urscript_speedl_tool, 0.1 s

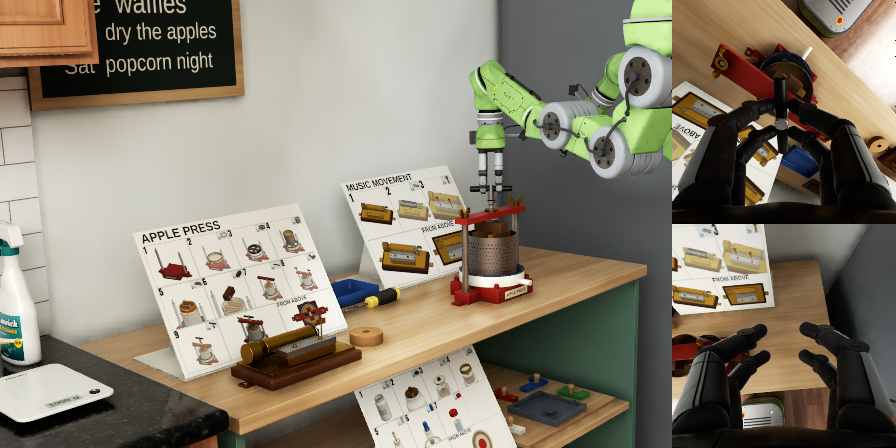R 582 259 2312, -41 77 49, 77 0 64, 35, tips 18 -26 146, 18 25 147, -18 26 147, -18 -25 147. L 358 328 2130, 1 100 2, -19 2 -98, 12, tips 19 11 146, 18 -17 147, -18 -15 147, -18 12 146. Base. Camera 592, -1 19 98, 100 4 0

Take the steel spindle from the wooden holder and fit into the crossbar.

speedl(in_tool([0.000, 0.000, 0.000, 0.00, 0.00, 0.00]), a=5) # right
rq_move(183) # right
set_thumb([0.000, 0.000, 0.000]) # right
set_index([0.000, 0.000, 0.000]) # right
set_middle([0.000, 0.000, 0.000]) # right
set_ring([0.000, 0.000, 0.000]) # right
speedl(in_tool([0.000, 0.000, 0.000, 0.00, 0.00, 0.00]), a=5) # left
rq_move(225) # left
set_thumb([0.000, 0.030, 0.004]) # left
set_index([0.000, -0.027, 0.002]) # left
set_middle([0.000, -0.028, 0.002]) # left
set_ring([0.000, 0.025, 0.004]) # left
set_base([0.000, 0.000, 0.00])
